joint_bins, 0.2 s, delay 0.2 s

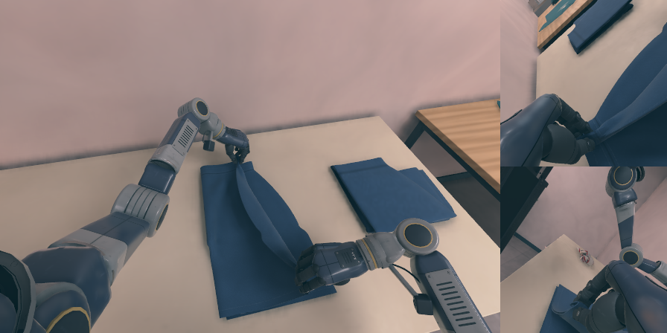R joints 93 33 -104 108 100 -94 -84, 249 -90 913, -17 48 -86, -29 81 51, 0, tips 14 36 125, 21 50 126, 6 51 127, -13 47 122, -28 49 109. L joints 11 56 -24 38 54 -77 -70, 635 126 860, 0 0 -100, -33 94 0, 0, tips 16 -38 125, 22 -54 127, 4 -53 125, -12 -47 122, -27 -49 109. Torso joints 607. Base. Head 8 50. Camera 110 10 1464, 64 9 -77, 14 -99 0

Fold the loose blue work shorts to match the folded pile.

129 130 126 123 124 129 121 0 128 128 128 128 128 128 128 128 128 128 128 128 128 128 128 126 128 128 124 128 131 126 0 128 128 128 128 128 128 128 128 128 128 128 128 128 128 128 128 128 128 128 128 128
